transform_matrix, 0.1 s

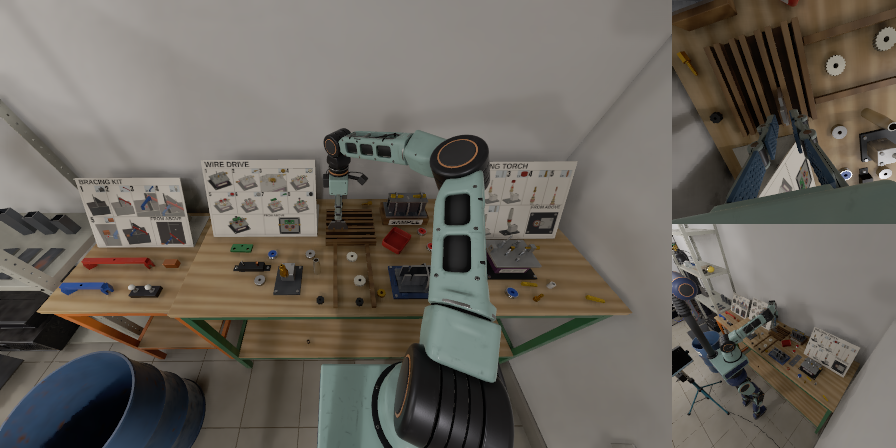R 620 132 120, 0 0 -100, -100 -1 0, 22. Base. Camera 0 136 731, 67 1 -74, 1 -100 0
matrix: 0.008 -1.000 0.002 0.620 -1.000 -0.008 -0.002 0.132 0.002 -0.002 -1.000 0.120; gripper: 0.022
base: 0.000 0.000 0.000

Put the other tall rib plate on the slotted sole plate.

matrix: 0.017 -1.000 0.011 0.620 -1.000 -0.017 -0.002 0.131 0.003 -0.011 -1.000 0.100
